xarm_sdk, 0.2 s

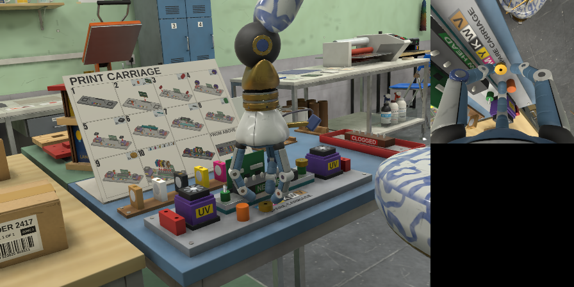R 338 244 37, 0 0 -100, -51 86 0, 34, tips 0 -25 146, 22 12 147, -22 13 147. Base. Camera -181 703 304, 80 -55 -24, -59 -81 -8
arm.set_servo_cartesian([337.6, 244.1, 36.6, 179.8, -0.2, -149.6])
arm.set_gripper_position(206)
arm.move_thumb(0.0, -25.3, 146.5)
arm.move_index(21.5, 12.4, 146.6)
arm.move_middle(-22.0, 12.7, 146.5)
base.move(0.0, 0.0, 0.0)

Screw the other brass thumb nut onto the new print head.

arm.set_servo_cartesian([337.2, 244.2, 34.8, 179.7, -0.2, -149.9])
arm.set_gripper_position(208)
arm.move_thumb(0.0, -25.6, 146.5)
arm.move_index(21.6, 12.0, 146.2)
arm.move_middle(-22.1, 12.7, 146.5)
base.move(-0.1, 0.1, 0.0)
